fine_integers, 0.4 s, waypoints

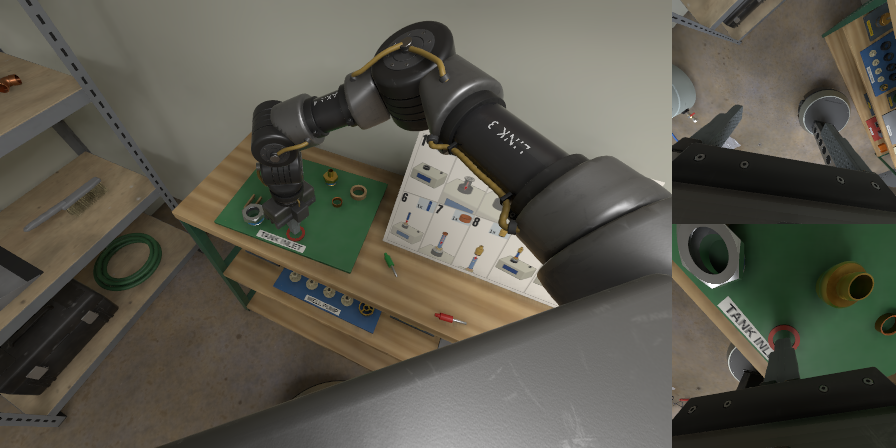R 542 -47 38, 0 0 -100, 48 -88 0, 0. L 354 535 380, 0 0 -100, 0 -100 0, 110. Base. Camera 119 -21 642, 55 -17 -82, -30 -95 0
54197,-4745,3764,-30426,-7786,57,0,35445,53529,37975,31411,-3,-6,11000,0,0,0

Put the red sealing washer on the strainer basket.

54219,-4733,2813,-30401,-7798,42,0,35445,53517,37981,31414,-3,-3,11000,-2,0,1
